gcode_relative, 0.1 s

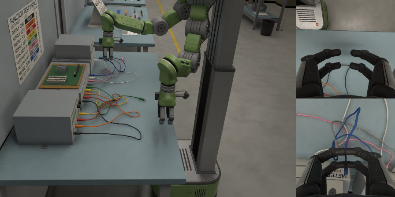R 534 -114 90, 4 1 -100, -14 99 0, 0, tips 19 -4 129, 18 5 129, -18 8 129, -18 -7 129. L 251 545 86, 0 -1 -100, -1 100 -1, 20, tips 18 18 131, 18 -18 130, -18 -19 130, -18 18 131. Base. Camera 411 1590 781, -7 -87 -49, -100 5 5

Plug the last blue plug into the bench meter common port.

T1 G91 G1 X2.4 Y-4.3 Z-11.7 A0.1 B-0.3 C-0.9 S0.5
